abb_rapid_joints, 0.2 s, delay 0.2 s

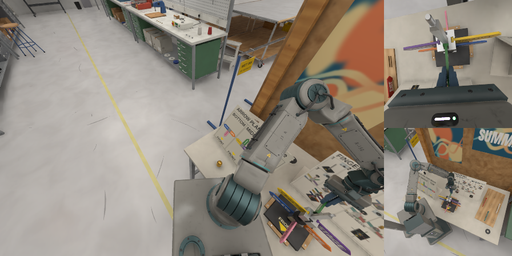R joints 37 59 -70 111 43 61 -67, 44 -430 206, -26 20 -95, 84 53 -12, 5. Torso joints 590. Base. Camera -2 146 834, 60 -3 -80, -6 -100 0
MoveAbsJ [36.9,59.0,-69.6,110.8,43.5,61.5,-66.6], vmax, fine, tool0;
g_MoveTo 4.8;
Set_torso [590.3];
Set_base [0.0,0.0,0.0];

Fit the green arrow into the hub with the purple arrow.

MoveAbsJ [38.2,59.4,-68.7,109.6,43.0,62.9,-66.8], vmax, fine, tool0;
g_MoveTo 0.0;
